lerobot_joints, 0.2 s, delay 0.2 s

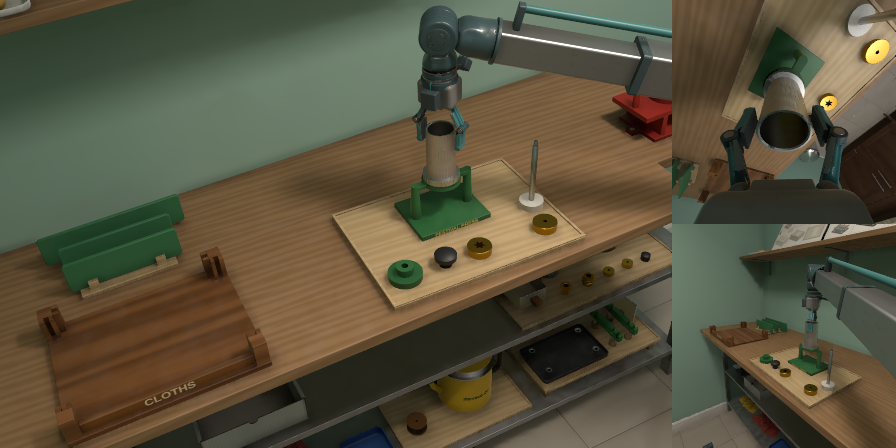R joints 32 103 217 225 0 -103 -64, 796 -464 195, 0 0 -100, -53 85 0, 69. Torso joints 613. Camera 1422 634 1035, -26 -73 -63, -91 41 -10
{"j1.pos": 31.9, "j2.pos": 102.8, "j3.pos": 216.8, "j4.pos": 224.6, "j5.pos": 0.1, "j6.pos": -102.9, "j7.pos": -63.9, "grip.pos": 72, "t1.pos": 613.1}

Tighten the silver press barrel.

{"j1.pos": 31.9, "j2.pos": 102.8, "j3.pos": 217.0, "j4.pos": 224.6, "j5.pos": 0.0, "j6.pos": -103.0, "j7.pos": -91.7, "grip.pos": 72, "t1.pos": 613.1}
